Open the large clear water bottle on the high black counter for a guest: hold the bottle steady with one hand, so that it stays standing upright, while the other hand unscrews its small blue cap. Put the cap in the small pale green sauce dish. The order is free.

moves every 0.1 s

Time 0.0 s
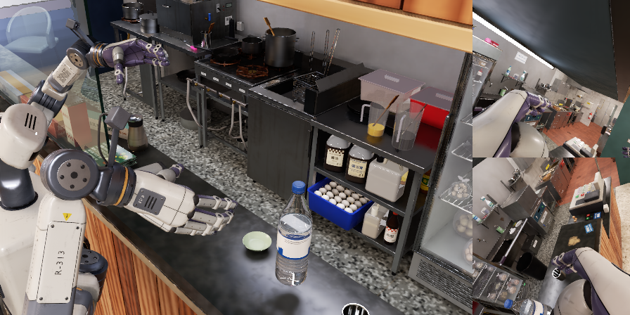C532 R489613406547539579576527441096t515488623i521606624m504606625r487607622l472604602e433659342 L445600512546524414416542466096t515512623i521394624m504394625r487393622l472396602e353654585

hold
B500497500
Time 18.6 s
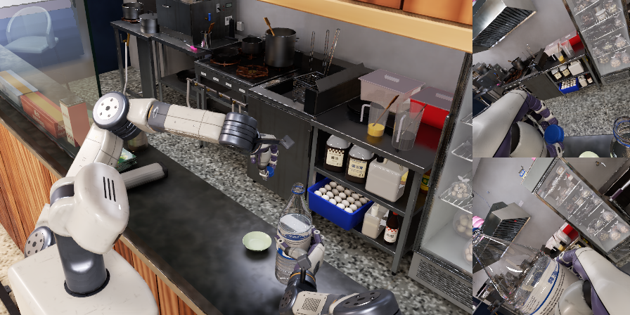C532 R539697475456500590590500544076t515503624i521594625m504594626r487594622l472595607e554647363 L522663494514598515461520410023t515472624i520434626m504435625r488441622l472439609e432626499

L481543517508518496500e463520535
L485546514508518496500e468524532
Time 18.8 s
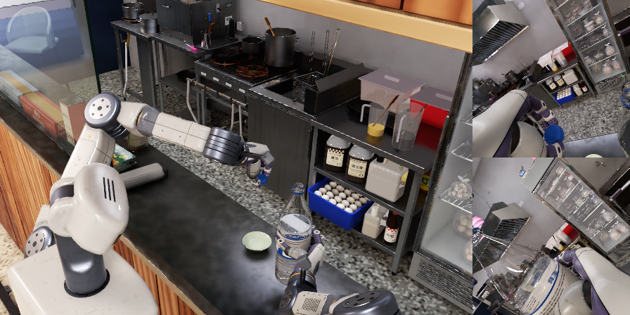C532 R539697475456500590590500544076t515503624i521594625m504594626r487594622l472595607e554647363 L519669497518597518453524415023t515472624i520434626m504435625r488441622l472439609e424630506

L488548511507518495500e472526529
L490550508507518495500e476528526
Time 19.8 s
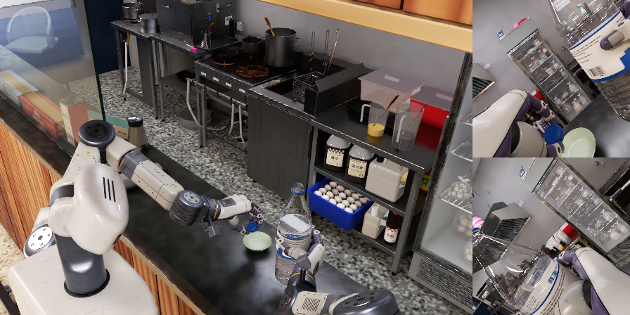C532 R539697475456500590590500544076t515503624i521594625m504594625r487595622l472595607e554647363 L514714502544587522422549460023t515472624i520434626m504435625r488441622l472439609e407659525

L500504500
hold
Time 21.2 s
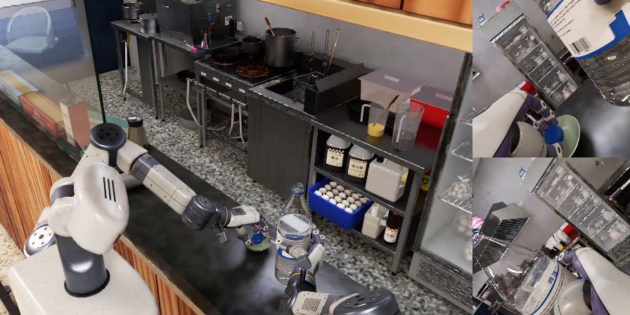C532 R539697475456500590590500544096t515487623i521606624m504606626r487607622l472604603e554647363 L518725503534593517417538458023t515472624i520434626m504435625r488441622l472439609e414661525

hold
R502499497 Lt502477492i500516495m500508497
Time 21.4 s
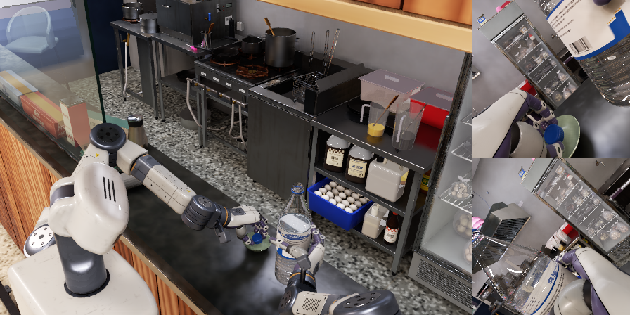C532 R539697475456500590590500544096t515487623i521606624m504606626r487607622l472604603e554647363 L518725503534593517417538458023t515472624i520434626m504435625r488441622l472439609e414661525

R504498493 Lt501492498i500506499m500503499
R506496487 Lt500501500i500499500m500499500r500499500l500499500
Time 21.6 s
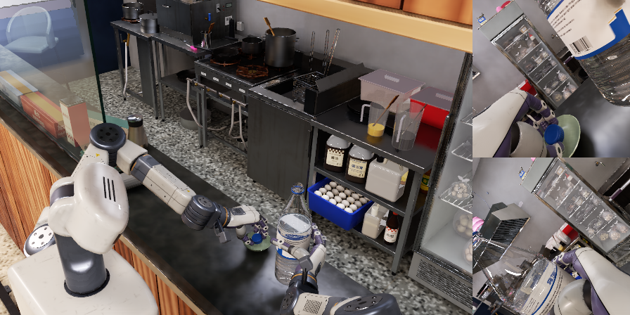C532 R540696473456500590590500544096t515488623i521606624m504606626r487607622l472604603e554647361 L518725503534593517417538458024t515473624i521434626m504434626r488441622l472439609e414661525

R508494482 L500499499500501500500t500503500i499497500m500497500r500496500l500496500
R511493477 L500495499t500504500i499495500m500495500r500494500l500494500
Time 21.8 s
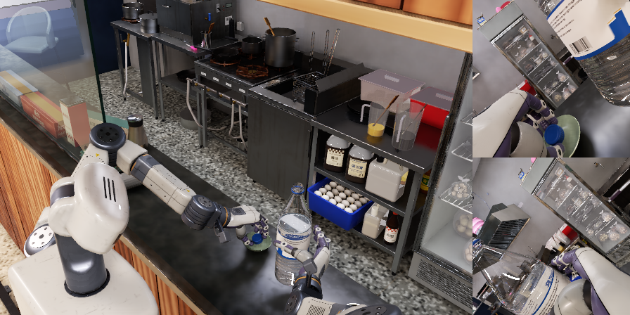C532 R542695469456500590590500544096t515488623i521606624m504606626r487607622l472604603e554647356 L518725503534593517417538459028t515475624i521432626m504432626r488439622l472437609e413661525

R513493474 L499489499501500499500t500506500i500493499m501493500r500488500l500490500
R513492472 L498479499502500498500t500504500i500496499m501495500l501490500
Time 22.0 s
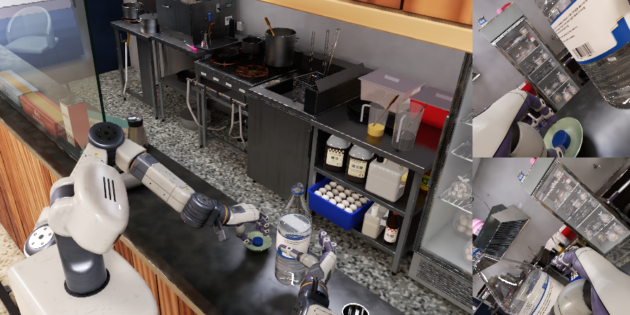C532 R545694463456500590590500544096t515488623i521606624m504606626r487607622l472604603e553648348 L518722503534592517417539459036t515478624i520428626m504428626r488432622l472431609e413661525

R513491472 L496472498502500497500t500502500m500498499r500493500l500492500
R513491472 L492464496502500497500i500501500r500497500e486482496
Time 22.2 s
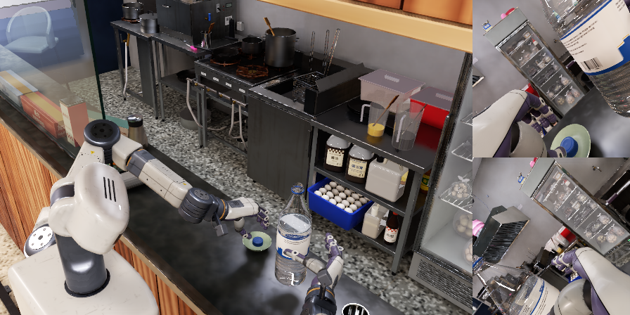C532 R548692457456500590590500544096t515488623i521606624m504606626r487607622l472604603e552649339 L517716502537591519418541460037t515479624i520427625m504427625r488428622l473426609e411658525

R513492473 L488461494502500496500m500501500e482480495
R512493476 L487463493502500496500t500499500e481482495
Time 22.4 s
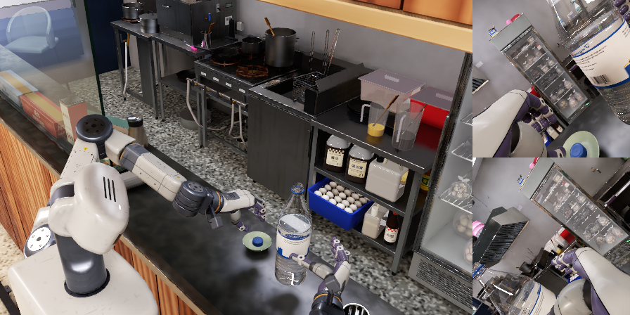C532 R550690452456500590590500544096t515488623i521606624m504606626r487607622l472604603e550652330 L514708501539590520419544460037t515479624i520428625m504427625r488427622l472425609e407654524

R511493479 L487468493501500497500
R509494483 L489475495501500498500
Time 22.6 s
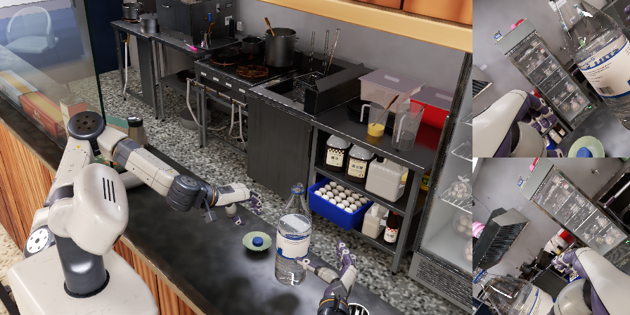C532 R552689448456500590590500544096t515488623i521606624m504606626r487607622l472604603e547655323 L512701500541589521420546461036t515479624i520428625m504428625r488427622l472425609e403651523

R507497488 L492483496
R504499494 L496491498500500499500
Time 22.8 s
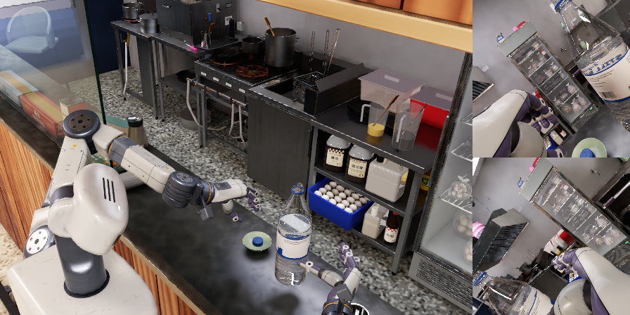C532 R554688445456500590590500544096t515488623i521606624m504606626r487607622l472604603e546659318 L510698499542588521421547461036t515479624i520428625m504428625r488427622l472425609e401650522

hold
hold
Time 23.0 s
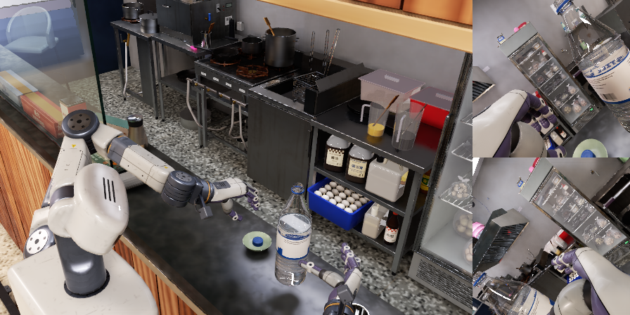C532 R554688445456500590590500544096t515488623i521606624m504606626r487607622l472604603e546659317 L510698499542588521421547461036t515479624i520428625m504428625r488427622l472425609e400650522

hold
hold
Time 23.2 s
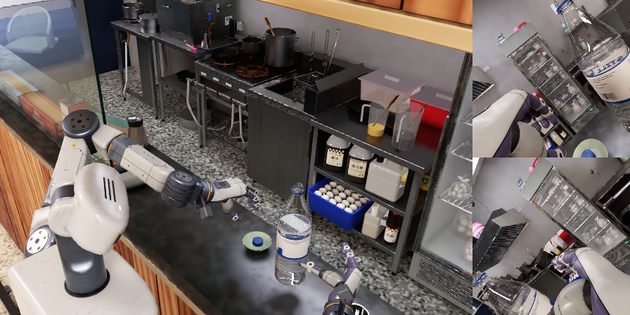C532 R554688446456500590590500544096t515488623i521606624m504606626r487607622l472604603e546659317 L510698499542588521421547461036t515479624i520428625m504428625r488427622l472425609e400650522

hold
hold
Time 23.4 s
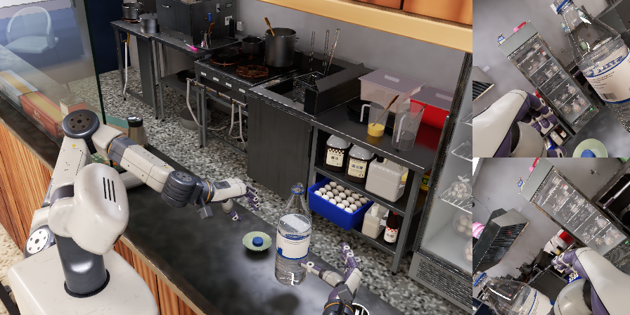C532 R554688445456500590590500544096t515488623i521606624m504606626r487607622l472604603e546659317 L510698499542588521421547461036t515479624i520428625m504428625r488427622l472425609e400650522

hold
hold
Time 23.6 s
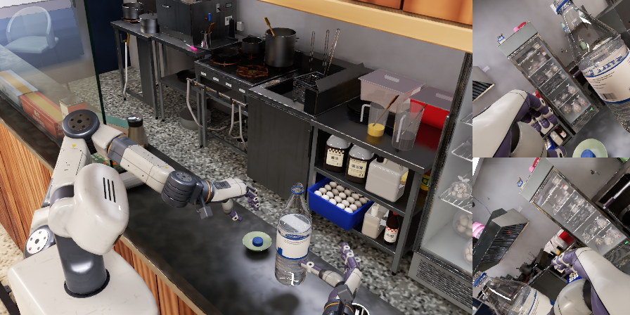C532 R554688445456500590590500544096t515488623i521606624m504606626r487607622l472604603e546659317 L510698499542588521421547461036t515479624i520428625m504428625r488427622l472425609e400650522

hold
hold
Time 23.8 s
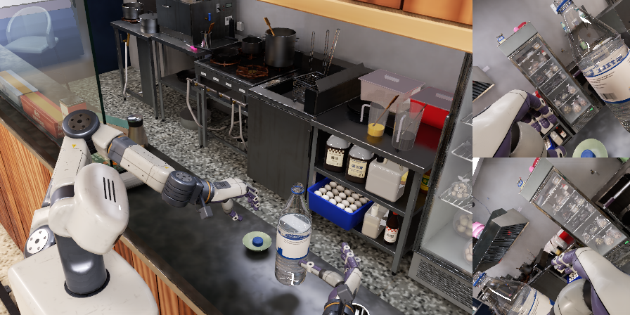C532 R554688445456500590590500544096t515488623i521606624m504606626r487607622l472604603e546659317 L510698499542588521421547461036t515479624i520428625m504428625r488427622l472425609e400650522

done
